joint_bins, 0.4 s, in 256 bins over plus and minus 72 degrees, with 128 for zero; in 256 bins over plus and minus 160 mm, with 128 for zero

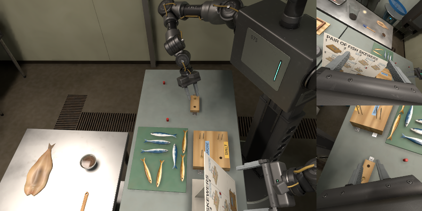R joints 53 68 -85 139 -53 -18 -124, 281 -245 125, 1 47 -88, 100 0 0, 38. L joints 82 82 -60 130 -58 3 -56, 488 349 415, 60 -47 -64, -42 -87 25, 110. Torso joints 883. Base. Camera 788 520 1164, -24 -59 -77, -88 46 -8

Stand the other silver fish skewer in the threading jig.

119 146 127 132 138 132 111 89 128 128 128 127 128 128 128 255 128 128 128 128
